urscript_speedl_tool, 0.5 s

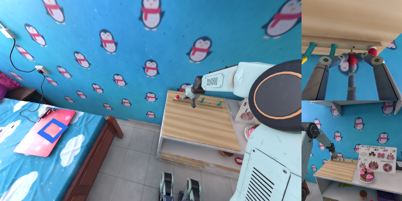R 268 536 495, 5 87 49, -82 -25 52, 22, tips 0 -18 146, 17 10 147, -16 10 146. Base. Camera 615, 0 77 64, 100 0 0

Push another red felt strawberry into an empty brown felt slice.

speedl(in_tool([-0.019, -0.193, -0.121, 0.14, -0.03, 0.25]), a=5)
rq_move(243)
set_thumb([0.000, 0.000, 0.000])
set_index([-0.004, -0.001, -0.001])
set_middle([0.002, -0.003, 0.000])
set_base([0.000, 0.000, 0.000])
